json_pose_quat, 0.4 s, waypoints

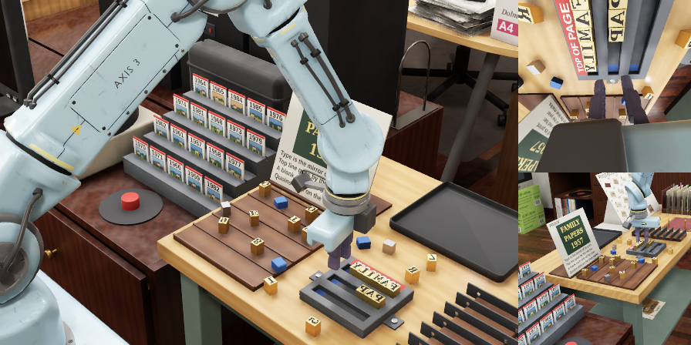R 544 -138 55, 1 0 -100, -98 -18 -1, 22. Base. Camera -195 -706 769, 60 61 -53, 71 -70 -1
{"arm": {"position": [0.544, -0.138, 0.055], "rotation": [0.002, -0.769, 0.639, -0.003], "gripper": 0.022}, "base": [0.000, 0.000, 0.000]}

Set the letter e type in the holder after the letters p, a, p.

{"arm": {"position": [0.556, -0.026, 0.055], "rotation": [0.002, -0.885, 0.465, -0.002]}}
